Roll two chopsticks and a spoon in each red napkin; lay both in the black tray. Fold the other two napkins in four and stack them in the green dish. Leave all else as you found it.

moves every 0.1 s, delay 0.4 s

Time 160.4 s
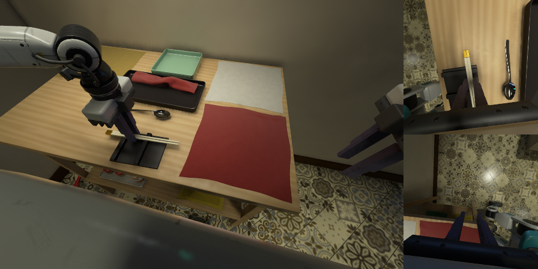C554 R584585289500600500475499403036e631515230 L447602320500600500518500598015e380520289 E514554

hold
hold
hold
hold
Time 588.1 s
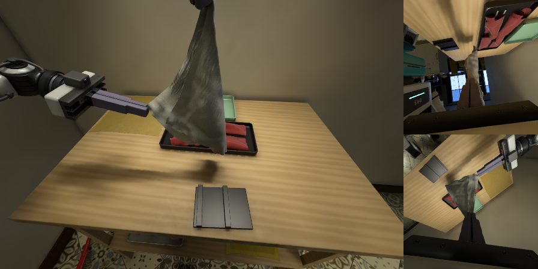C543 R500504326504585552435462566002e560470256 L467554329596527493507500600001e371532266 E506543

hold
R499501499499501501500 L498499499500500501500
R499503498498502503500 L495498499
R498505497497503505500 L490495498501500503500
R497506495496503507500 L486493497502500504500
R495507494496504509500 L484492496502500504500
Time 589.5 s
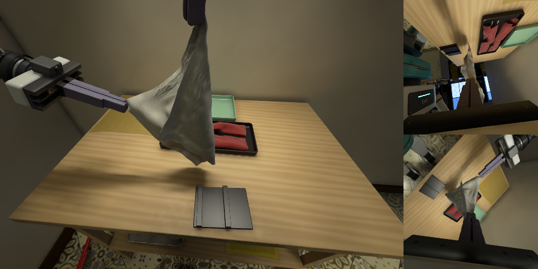C543 R497510322489590542452458577002e567472259 L455549326592538495507496600001e368531258 E506543

R495507494496505508500 L483492496502500505500
R495507494495505509500 L484491495502500505500
R495508495495504509500 L485491496502500505500
R496508495496504509500 L486490495502500506500
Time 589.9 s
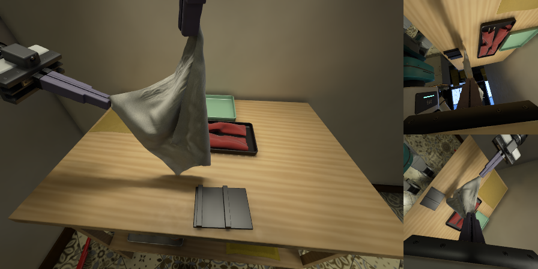C543 R495513320480591537464458583002e572473260 L448546324589545497507492599001e367531256 E506543

R496507494496504509500 L487489494502499507500
R496507494495504509500 L487488494503499507500
R496508494495505509500 L487488494503499507500
R496508495495505509500 L486488495502499507500
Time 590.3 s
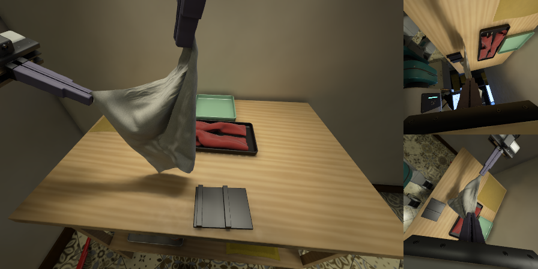C543 R493517317470590533475460588002e578475261 L441542322586552498508490599001e366530254 E506543

R496507495495504508500 L487488494502499506500
R495507494495504508500 L487488494503500506500
R495507494496504509500 L487488494503500507500
R496508494496504509500 L487488494502499507500
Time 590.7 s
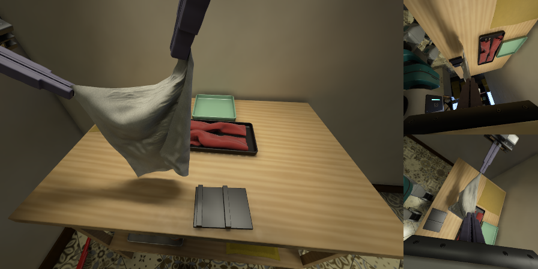C543 R491519315461587529485463591002e582477261 L436537320581559502507487599001e366529253 E506543

R496507495495505509500 L488488495502499507500
R495507495495505509500e511503497 L488489495502499507500
R496507495496504508500 L488490495502499506500
R498505496497502506500 L491492496502500504500
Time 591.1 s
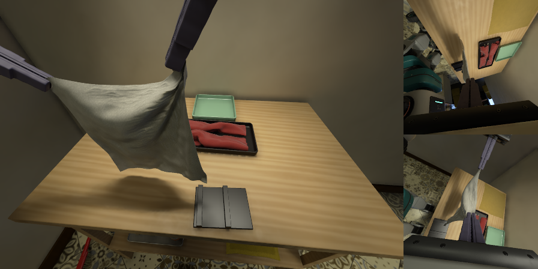C543 R489523312452584526495468594002e588480262 L430532318574567505508484598001e366528252 E506543

R498503498498501503500 L495495498501500503500
R499502500499501501500 L498498499
hold
hold
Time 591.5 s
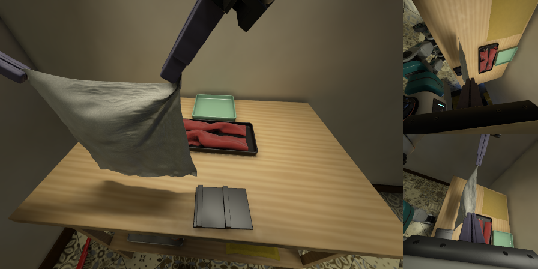C543 R487526310442578524506475597002e593482261 L424527315567574509508481598001e367525253 E506543

R500499500
hold
hold
hold
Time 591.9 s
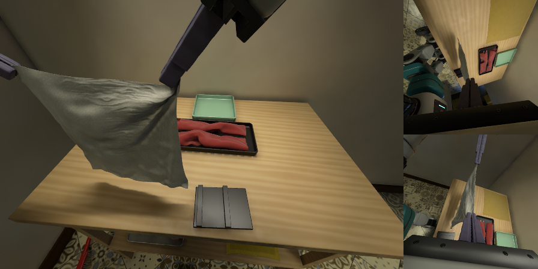C543 R487527310441577524508476597002e594482261 L423526315565575509508481598001e367524253 E506543

hold
hold
hold
hold
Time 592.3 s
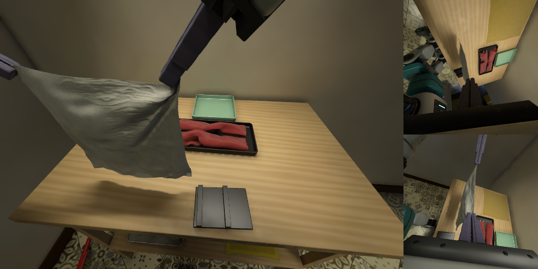C543 R487527310441577524508476597002e594482261 L423526315565575509508481598001e367524253 E506543

hold
hold
hold
hold
